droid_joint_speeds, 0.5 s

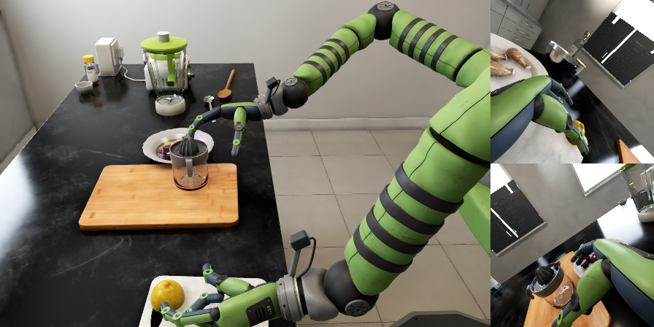R joints 58 58 61 110 10 -27 -10, 763 -236 92, 51 73 -45, 83 -55 5, 115, tips 15 -24 142, 23 106 144, 6 106 144. L joints -16 49 -25 112 -2 -55 78, 788 188 69, 74 -60 -31, -63 -78 0, 54, tips 15 7 143, 15 -89 144, 6 -34 81. Torso joints 483. Camera 717 642 585, -3 -85 -53, -100 4 0

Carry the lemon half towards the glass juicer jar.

[-0.24, 0.19, -0.11, -0.18, -0.03, -0.10, -0.02, 0.02, 0.000, 0.000, 0.000, 0.000, 0.000, 0.000, 0.000, 0.000, 0.000, 0.02, 0.24, 0.04, -0.23, 0.10, 0.01, -0.01, 0.54, 0.000, 0.000, 0.000, 0.000, 0.000, 0.000, 0.000, 0.000, 0.000, 0.000]
